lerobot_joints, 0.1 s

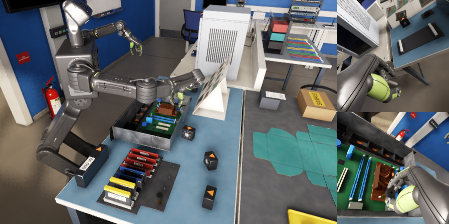R joints 87 31 -89 60 125 -94 -101, 514 -168 94, 2 2 -100, -65 76 0, 16, tips 15 30 124, 23 62 125, 6 60 125, -10 43 56, -22 42 51. L joints 117 104 -96 126 92 -73 8, 349 401 193, 0 0 -100, -96 26 0, 15, tips 15 -26 124, 15 -68 125, 6 -43 74, -10 -40 66, -21 -39 59. Torso joints 417. Base. Camera 225 -1188 745, 19 81 -56, 98 -21 3
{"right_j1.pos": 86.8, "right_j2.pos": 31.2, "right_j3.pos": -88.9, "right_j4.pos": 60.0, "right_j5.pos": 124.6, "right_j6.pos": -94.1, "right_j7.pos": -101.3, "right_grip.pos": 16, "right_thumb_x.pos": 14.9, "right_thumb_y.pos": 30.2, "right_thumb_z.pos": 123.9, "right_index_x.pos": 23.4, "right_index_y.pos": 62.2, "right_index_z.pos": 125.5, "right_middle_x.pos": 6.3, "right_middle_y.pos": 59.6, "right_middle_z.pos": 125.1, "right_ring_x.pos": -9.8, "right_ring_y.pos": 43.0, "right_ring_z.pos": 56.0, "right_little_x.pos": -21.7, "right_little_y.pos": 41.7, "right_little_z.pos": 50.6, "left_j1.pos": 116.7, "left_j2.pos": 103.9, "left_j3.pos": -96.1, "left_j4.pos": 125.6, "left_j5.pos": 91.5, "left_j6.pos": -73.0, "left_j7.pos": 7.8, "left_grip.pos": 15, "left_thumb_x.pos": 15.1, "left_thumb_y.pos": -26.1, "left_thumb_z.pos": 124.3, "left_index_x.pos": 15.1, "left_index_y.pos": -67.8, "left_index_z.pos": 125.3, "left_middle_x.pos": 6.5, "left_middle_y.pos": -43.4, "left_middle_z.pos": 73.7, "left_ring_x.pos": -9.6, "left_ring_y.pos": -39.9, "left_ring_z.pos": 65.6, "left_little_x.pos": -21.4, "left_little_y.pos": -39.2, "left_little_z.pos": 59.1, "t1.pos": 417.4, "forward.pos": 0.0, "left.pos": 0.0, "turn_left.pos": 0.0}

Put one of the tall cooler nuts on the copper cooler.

{"right_j1.pos": 86.2, "right_j2.pos": 30.8, "right_j3.pos": -89.1, "right_j4.pos": 59.8, "right_j5.pos": 124.0, "right_j6.pos": -93.7, "right_j7.pos": -101.5, "right_grip.pos": 1, "right_thumb_x.pos": 16.0, "right_thumb_y.pos": 45.3, "right_thumb_z.pos": 119.0, "right_index_x.pos": 21.9, "right_index_y.pos": 52.4, "right_index_z.pos": 122.4, "right_middle_x.pos": 6.6, "right_middle_y.pos": 53.6, "right_middle_z.pos": 122.8, "right_ring_x.pos": -10.1, "right_ring_y.pos": 42.4, "right_ring_z.pos": 55.8, "right_little_x.pos": -21.4, "right_little_y.pos": 41.7, "right_little_z.pos": 50.5, "left_j1.pos": 116.7, "left_j2.pos": 103.9, "left_j3.pos": -96.1, "left_j4.pos": 125.6, "left_j5.pos": 91.5, "left_j6.pos": -73.0, "left_j7.pos": 7.8, "left_grip.pos": 15, "left_thumb_x.pos": 15.2, "left_thumb_y.pos": -25.4, "left_thumb_z.pos": 124.7, "left_index_x.pos": 15.4, "left_index_y.pos": -67.3, "left_index_z.pos": 125.0, "left_middle_x.pos": 6.3, "left_middle_y.pos": -43.0, "left_middle_z.pos": 73.1, "left_ring_x.pos": -9.6, "left_ring_y.pos": -40.0, "left_ring_z.pos": 65.8, "left_little_x.pos": -20.9, "left_little_y.pos": -39.0, "left_little_z.pos": 58.3, "t1.pos": 417.4, "forward.pos": 0.1, "left.pos": -0.1, "turn_left.pos": 0.0}
